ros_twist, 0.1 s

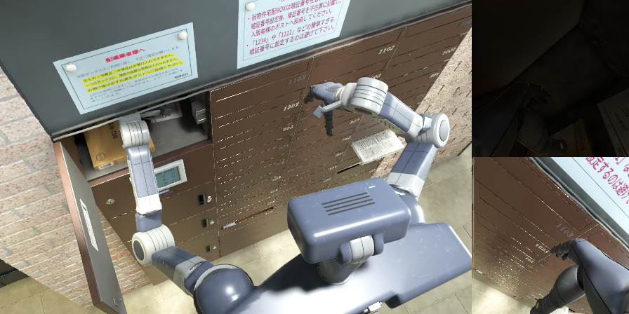R 427 -210 1428, 0 0 -100, 100 0 0, 96, tips 15 -12 123, 21 106 124, 4 106 125, -13 107 122, -28 104 102. L 768 258 1365, 65 2 -76, -76 -2 -65, 75, tips 15 -1 124, 21 -91 126, 4 -91 125, -13 -92 122, -28 -94 108. Camera -76 269 2338, 45 -21 -87, -40 -92 2

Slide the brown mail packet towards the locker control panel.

right_twist: {linear: {x: 0.000, y: 0.000, z: 0.000}, angular: {x: 0.00, y: 0.00, z: 0.00}}
right_gripper: {position: 0.096}
right_thumb: {thumb_x: 0.000, thumb_y: 0.000, thumb_z: 0.000}
right_index: {index_x: 0.000, index_y: 0.000, index_z: 0.000}
right_middle: {middle_x: 0.000, middle_y: 0.000, middle_z: 0.000}
right_ring: {ring_x: 0.000, ring_y: 0.000, ring_z: 0.000}
right_little: {little_x: 0.000, little_y: 0.000, little_z: 0.000}
left_twist: {linear: {x: 0.181, y: 0.125, z: -0.007}, angular: {x: -0.02, y: 0.03, z: 0.41}}
left_gripper: {position: 0.075}
left_thumb: {thumb_x: 0.000, thumb_y: 0.000, thumb_z: 0.000}
left_index: {index_x: 0.000, index_y: 0.000, index_z: 0.000}
left_middle: {middle_x: 0.000, middle_y: 0.000, middle_z: 0.000}
left_ring: {ring_x: 0.000, ring_y: 0.000, ring_z: 0.000}
left_little: {little_x: 0.000, little_y: 0.000, little_z: 0.000}
